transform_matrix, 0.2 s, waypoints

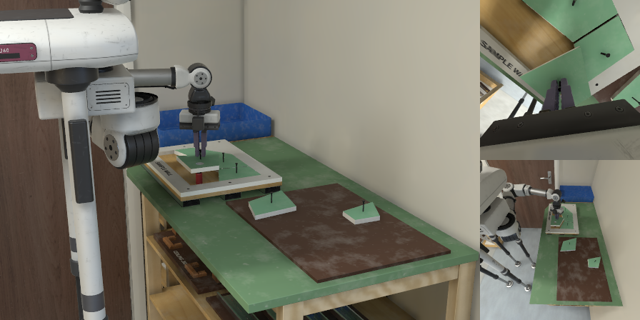R 485 334 115, 0 1 -100, 93 -37 0, 7. Base. Camera 22 -1574 729, 28 91 -31, 96 -29 -1
matrix: 0.372 0.928 -0.001 0.485 0.928 -0.372 0.008 0.334 0.007 -0.004 -1.000 0.115; gripper: 0.007
base: 0.000 0.000 0.000

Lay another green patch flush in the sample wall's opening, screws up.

matrix: 0.371 0.928 -0.002 0.483 0.928 -0.371 0.012 0.338 0.010 -0.006 -1.000 0.110; gripper: 0.000
base: -0.001 0.000 0.000
